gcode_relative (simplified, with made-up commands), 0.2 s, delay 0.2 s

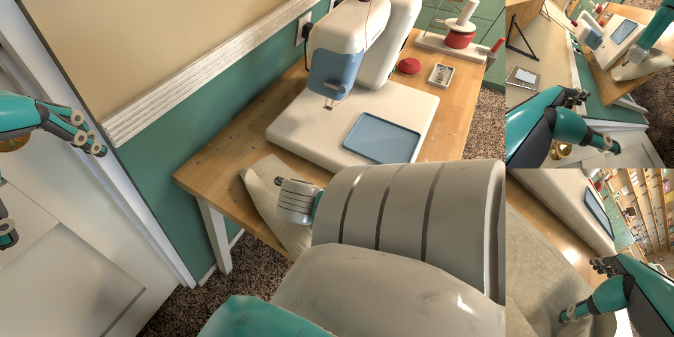R 108 -366 786, -7 -15 -99, -40 -90 16, 63, tips 10 -8 81, 14 70 82, 2 70 83, -8 70 80, -19 68 67. L 247 -67 1109, 0 0 -100, -26 97 0, 63, tips 10 8 81, 14 -69 82, 3 -70 83, -8 -70 80, -19 -69 68. Head -55 52. Camera 80 -63 1256, 35 -50 -79, -82 -57 0

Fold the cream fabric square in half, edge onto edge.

T1 G91 G1 X18.5 Y1.0 Z6.5 A1.5 B-1.2 C-3.5 S63.4
